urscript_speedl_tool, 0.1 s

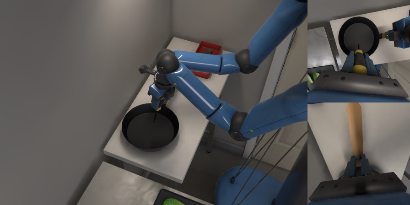R 31 1216 1060, 1 100 0, 95 -1 -33, 18. L -2 1057 885, -14 99 9, 70 3 72, 30. Camera 1279, -1 77 64, 100 2 0

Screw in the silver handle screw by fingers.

speedl(in_tool([-0.003, 0.000, 0.008, -0.03, 0.02, -2.23]), a=5) # right
rq_move(207) # right
speedl(in_tool([0.000, 0.000, 0.000, 0.00, 0.00, 0.00]), a=5) # left
rq_move(201) # left
